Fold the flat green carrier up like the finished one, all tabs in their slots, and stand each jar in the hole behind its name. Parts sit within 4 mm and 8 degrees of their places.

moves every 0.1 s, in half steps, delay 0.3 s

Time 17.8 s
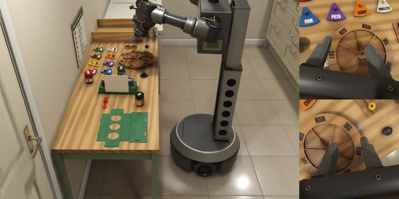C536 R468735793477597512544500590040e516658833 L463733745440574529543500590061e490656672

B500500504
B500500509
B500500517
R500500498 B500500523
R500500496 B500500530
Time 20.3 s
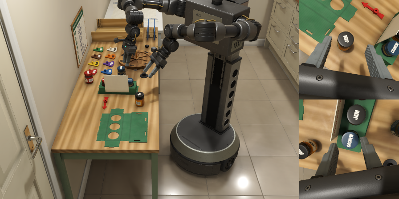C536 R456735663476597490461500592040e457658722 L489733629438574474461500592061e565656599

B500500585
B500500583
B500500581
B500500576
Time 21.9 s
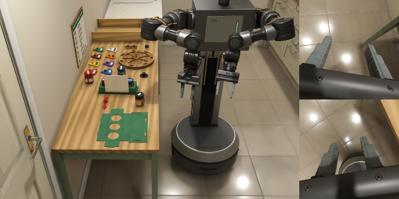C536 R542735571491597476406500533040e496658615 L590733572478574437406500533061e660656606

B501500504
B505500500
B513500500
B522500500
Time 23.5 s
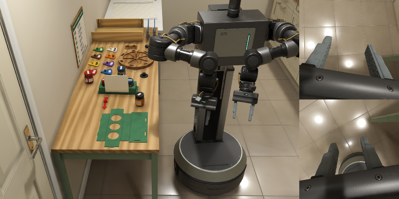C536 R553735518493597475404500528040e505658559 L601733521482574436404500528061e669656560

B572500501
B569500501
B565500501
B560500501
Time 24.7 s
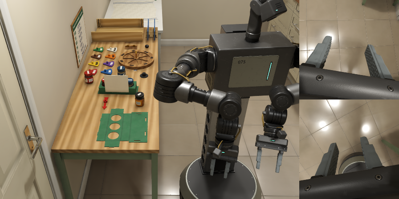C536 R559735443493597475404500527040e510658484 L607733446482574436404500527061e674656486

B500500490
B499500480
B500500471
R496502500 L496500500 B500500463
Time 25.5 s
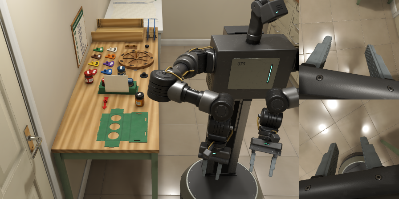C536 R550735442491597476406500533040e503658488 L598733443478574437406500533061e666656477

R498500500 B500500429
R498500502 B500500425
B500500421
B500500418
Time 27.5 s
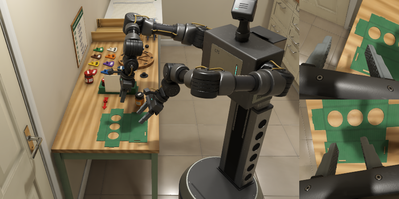C536 R456735571474597496484500599040e473659635 L480733530434574489484500599061e543656486

R500498496500498500500 B500500480
L502498498 B500500489
R500500498 L502498498500498500500
hold
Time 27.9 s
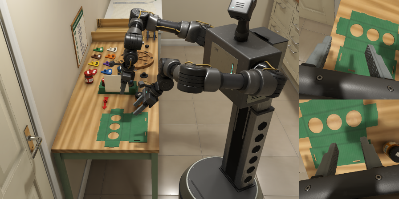C536 R455735591474597499497500600040e479658649 L474733547433574497497500600061e532656494

L500500498
hold
R502500500
hold
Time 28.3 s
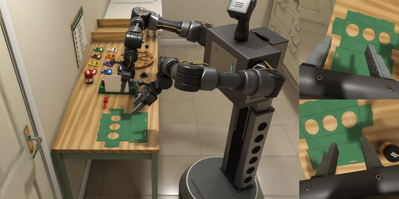C536 R455735594474597499498500600040e480659652 L473733549433574498498500600061e530656496

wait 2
R494522495500500496500e499502492 L501524508500500502500
R489546491501502492500e498504484 L500550516500502504500
R482574484501502488500e495508467 L501582526500502504500
R476588479499502486500e494512457 L499596530501502506500
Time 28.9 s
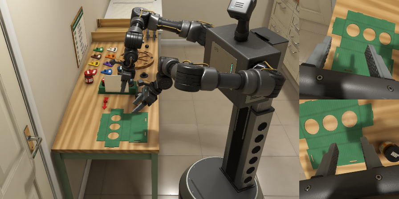C536 R456735594474597499498500600040e480659652 L473733549433574498498500600061e530656496

R472598477500502484500e491534451 L502608536501502508500
R472598479500502484500e491552453 L502606534501502508500
R474598479500502484500 L504606535499502508500
R474600479500502484500 L504606535499504506500
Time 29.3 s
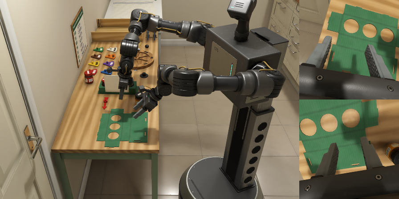C536 R453747591481598500499500600040e479660646 L474747553431573499499500600061e527666500

R476598477499502486500 L505598533499504506500
R478592480499502488500 L503586526501502506500e507584513
R486576484499502490500 L502566516e512578497
R491558493 L501550506e513564487
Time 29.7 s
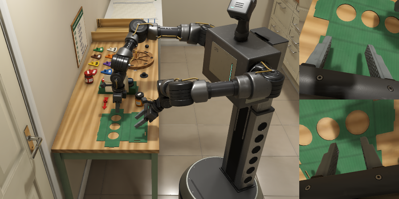C536 R447767587493600500500500600040e478672636 L474768560428569500500500600061e525684507

R496538496 L500534500e509538489
R500526500 L502528500
R500514500 L504524500
hold
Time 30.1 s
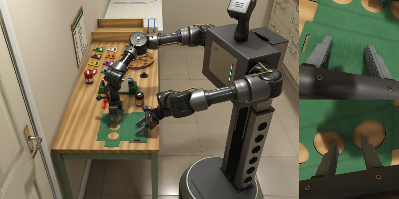C536 R444782584500600500502500600040e479684626 L474782564426567501501500600061e527698508

hold
hold
R498510500500500498460
hold
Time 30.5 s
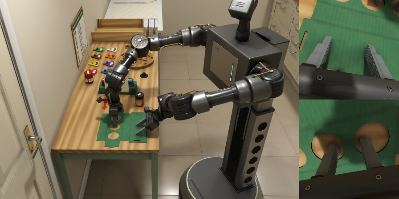C536 R444785584499600500501500600040e479686624 L475783564424565501501500600061e528701508

hold
hold
hold
hold
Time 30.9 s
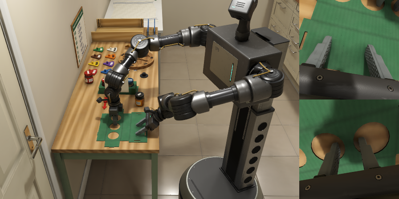C536 R444785584500600500501500600027e479687624 L475783564424565501501500600061e528701508

R500502500500500504500
R502486500501500512500
R506470501500498522500
R510456501501498532500
R516450500500498536500
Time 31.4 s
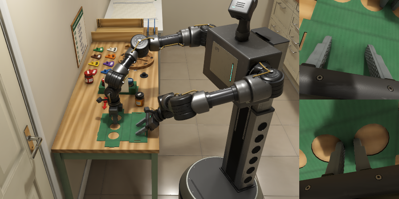C536 R444785584500600500502500600017e479686625 L475783564424565501501500600061e528701508

R520448498500498536500
R526450497498498534500
R532452497500498536500
R536456498500498536500
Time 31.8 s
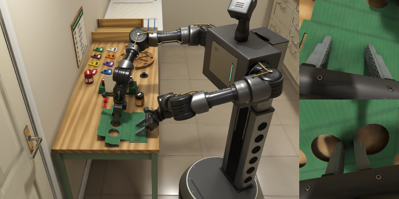C536 R445778584477597501502499600017e478680633 L474783564424565501501500600061e528701508

R540462498500498536500
R536472498501498532500
R530480497499498526500
Re505490468
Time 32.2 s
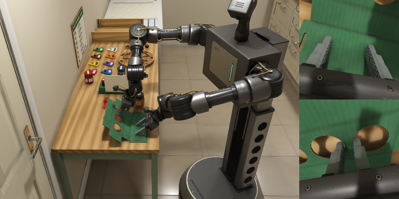C536 R450769584452588501502500600017e478675633 L474783564424565501501500600061e528701508

R496502498501498494500
R478514498500498478500
R466524498499500468500
R464528498499500468500
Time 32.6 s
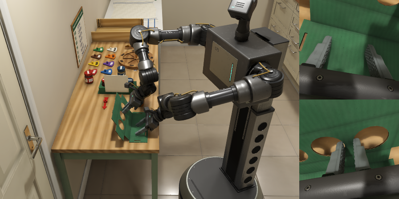C536 R456765584437577501502500600016e479674625 L474783564424565501501500600061e528701508

R470526499499500474500
R480516498500498484500
hold
hold
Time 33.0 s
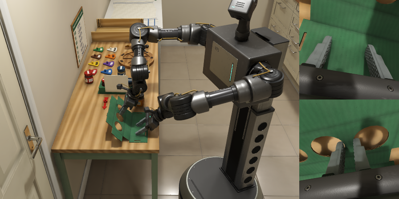C536 R451769584452588501502500600016e478674633 L474783565424565501501500600061e528701508

hold
R496500498500500500539
hold
hold
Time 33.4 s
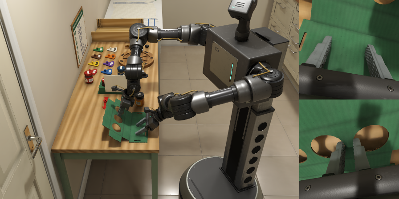C536 R450771584459591501501500600016e478675635 L474783564424565501501500600061e528701508

hold
hold
R496504500
hold
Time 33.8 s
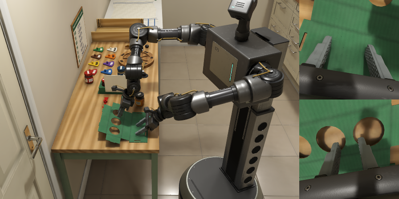C536 R449770584459591501501500600039e478675635 L474783564424565501501500600061e528701508

hold
R500492498
R510470499
R510458499496510498500
R502464502494522497500
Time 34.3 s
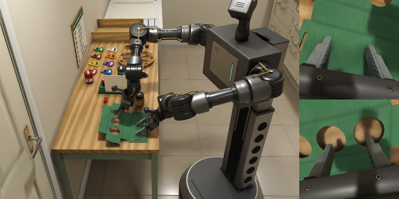C536 R449770584459591501501500600055e478675634 L474783564424565501501500600061e528701508

R490478503490534495500
R484486502489538493500
R484486502489538493500
R486486503491538493500
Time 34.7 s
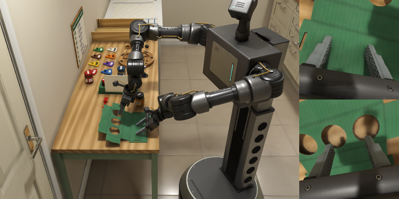C536 R451763584459591501507502600055e478671635 L475783564424565501501500600061e528701508

R486488503490538495500e501492492
R484488500488540495500e501494494
R484490500488538495500e502486498
R486492501489538493500e503484492
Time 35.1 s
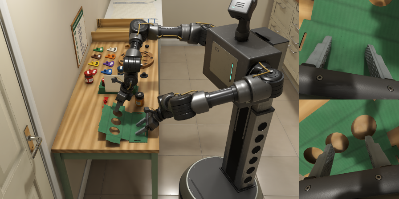C536 R449760585465593505536509593055e478670635 L474783564424565501501500600061e528701508

R486492501489538493500e503480490
R486492497489538493500e501494492
R484494498488538495500e500500500
R484496498488538495500
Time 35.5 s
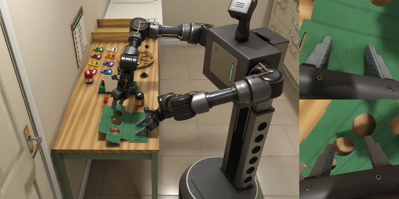C536 R447757585469595506559514579055e478667634 L474783564424565501501500600061e528701508

R484496498489540493500
R486498499491538493500e501496490
R486500499491538493500e503488494
R486500497488538495500
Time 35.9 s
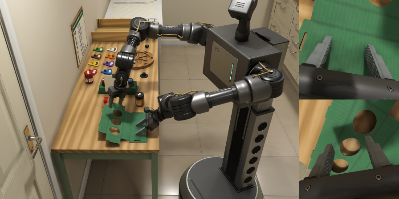C536 R445755585474597506578517560055e478666634 L474783564424565501501500600061e528701508

R486502497488538495500
R486504499488538495500
R484504498489538493500e500498496
R486506497489538493500e501496494
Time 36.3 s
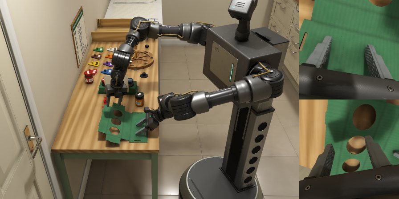C536 R443754584480598504592517536055e479666633 L474783564424565501501500600061e528701508

R488504497490534495500e500498496
R490504497492526495500
R492504499494518497500
R494504499
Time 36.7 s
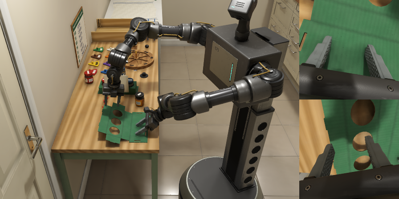C536 R441755584485599502598515510055e479666632 L474783564424565501501500600061e528701508

hold
hold
hold
hold
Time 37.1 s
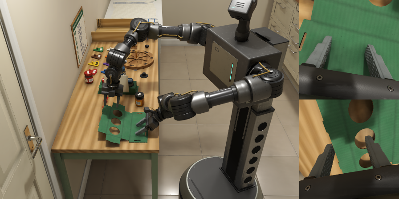C536 R440755584486599500599514499055e478667633 L474783564424565501501500600061e528701508

R494506499
R492506497
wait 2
R496504500
hold
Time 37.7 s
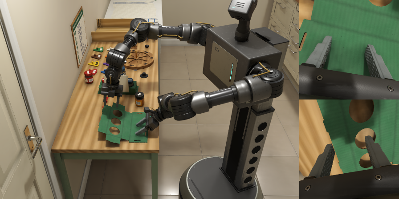C536 R439755584486599500599514499055e478667633 L474783564424565501501500600061e528701508

R496506500500500500520
R486520501500500498500
R474540501500502496500
R464562502501502494500
R462572502501502494500
R476570503
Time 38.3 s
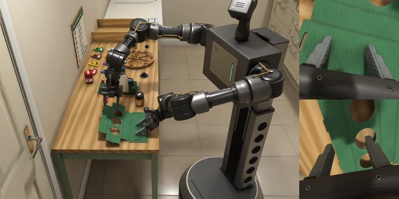C536 R439756584486599500599514499058e478668632 L475783564424565501501500600061e528701508

R492558501500500498500
R510526499500500498500
R522488498
R530456497500500496500
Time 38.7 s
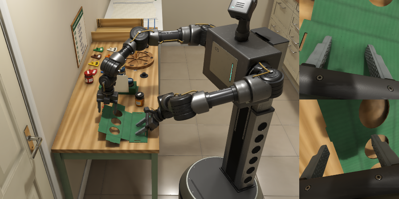C536 R433767584490599500599510498075e479677626 L474783564424565501501500600061e528701508

R536444500501500492500
R544440501501500490500e499452524
R550442499499500490500e501450528
R556448500499500490500e503446526
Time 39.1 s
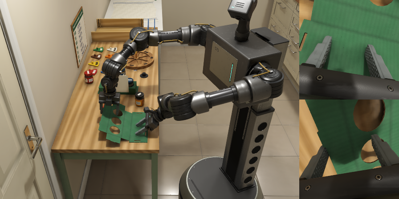C536 R437768584491600500600509498076e478677628 L474783564424565501501500600061e528701508

R562452501501500490500e505448525
R566466499501500490500e504462519
R568482499e504468517
R564508501501500492500e503482512
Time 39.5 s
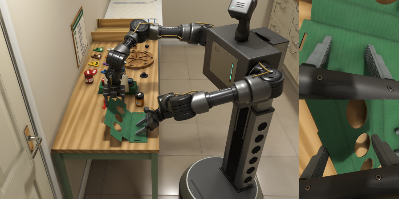C536 R446755584495600500600505498076e478667633 L474783564424565501501500600061e528701508

R552532502e499504508
R540548500e496524504
R532552499e494532501
R520538500e496522502
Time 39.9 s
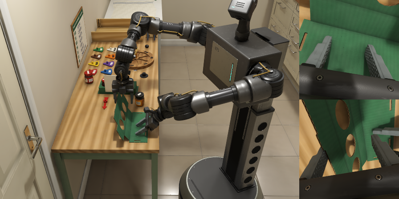C536 R459750584498600500600502498075e479660637 L474783564424565501501500600061e528701508

hold
hold
hold
R496504500
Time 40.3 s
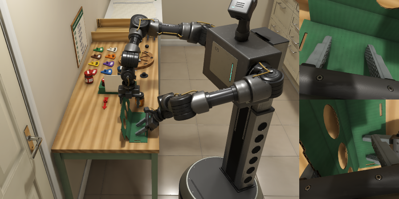C536 R466758584500600501600500498075e479664637 L474783564424565501501500600061e528701508

R496504500500500500460
R496504500500500500460
R496504500500500500460
R496504498500500500460
R498502498500500500460
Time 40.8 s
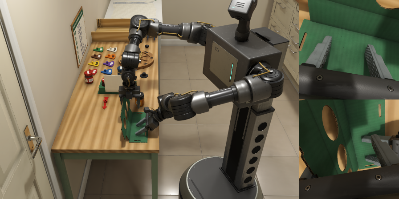C536 R466759584500600500600500498075e479664637 L474783564424565501501500600061e528701508

R498502498500500500460
R498502500500500500470
R496504500
R498504500500500498500
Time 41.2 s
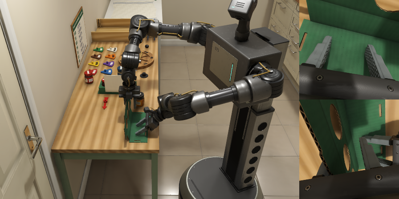C536 R466759584500600500600500498030e479664637 L474783564424565501501500600061e528701508

hold
R500504500500500500500
R502506500499500506500
R506506501501500514500
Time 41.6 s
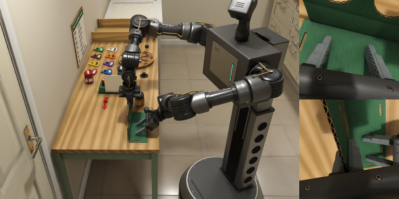C536 R466758584499600500600501497003e479664637 L474783564424565501501500600061e528701508

R510508501499500524500
R510508501501500530500
R506510501501500532500
R498514500501500532500
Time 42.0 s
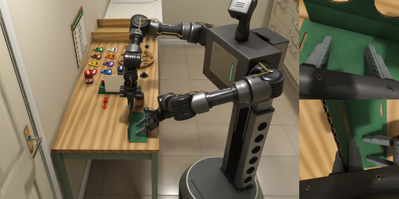C536 R467758584494600501600506497003e479664637 L474783564424565501501500600061e528701508

R486518501501500532500
R478524500501500530500
R470530501502500522500
R468532501e500516484
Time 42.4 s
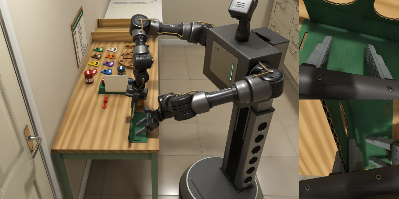C536 R469759584474597501597526497003e479663635 L475783564424565501501500600061e528701508

R472526501500500496500
R478518502500500482500
R480512502501500470500
R478510502500500464500
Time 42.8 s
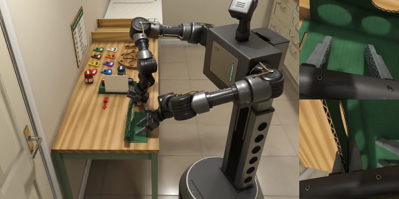C536 R466762584459591501591541497003e479666631 L475783564424565501501500600061e528701508

R478508502500502462500
R480508502500502462500
R480508502500500462500
R480506502500500464500
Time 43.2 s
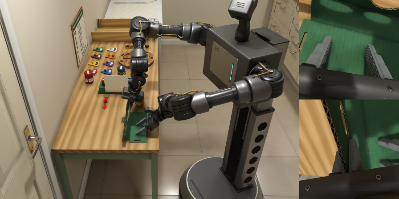C536 R462762584474597501597526498003e478666635 L475783564424565501501500600061e528701508

R484506502499500470500
R488506501500500478500
hold
hold
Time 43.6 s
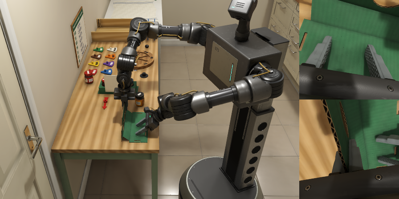C536 R458762584499600500600501497003e478668635 L474783564424565501501500600061e528701508

hold
R496502500
hold
R496504500
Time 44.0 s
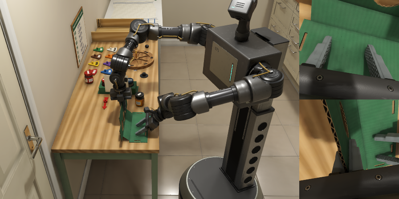C536 R457762584508600500600492497002e478669633 L474783564424565501501500600061e528701508

hold
hold
R496504500
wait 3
R496504500500500500540
R496504500500500500540
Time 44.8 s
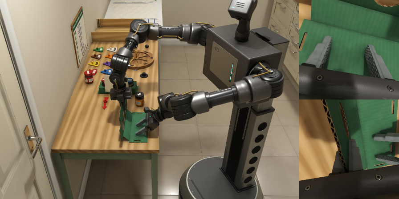C536 R457762584509600500600491497002e478669633 L474783564424565501501500600061e528701508

R496504500500500500540
R496504500500500498540
R496502500500500498530
hold
hold
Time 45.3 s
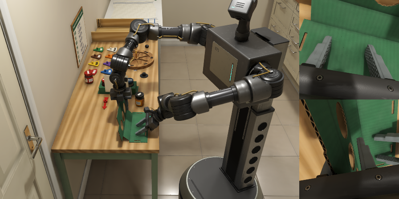C536 R457762584509600500600491497035e478669633 L474783564424565501501500600061e528701508

hold
R492494499500500502500
R482474500499500506500
R470450501501500508500
R460430500501500510500
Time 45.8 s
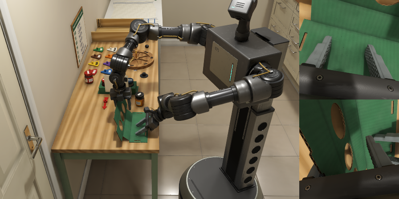C536 R457762584509600500600491497058e478669632 L474783564424565501501500600061e528701508

R458424502501496510500
R465440506501486510500
R474460513503474506500
R482478518504464504500
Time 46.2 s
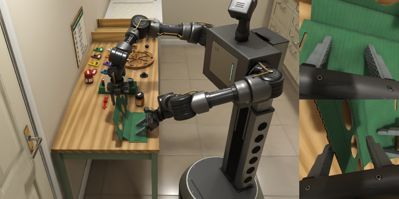C536 R452751584503600500600497497058e479663633 L474783564424565501501500600061e528701508

R484486518504460502500
R486492521504458502500
R484492520504460502500e505478509 L502516496
R484494520504460502500e507476511 L504502496501502494500
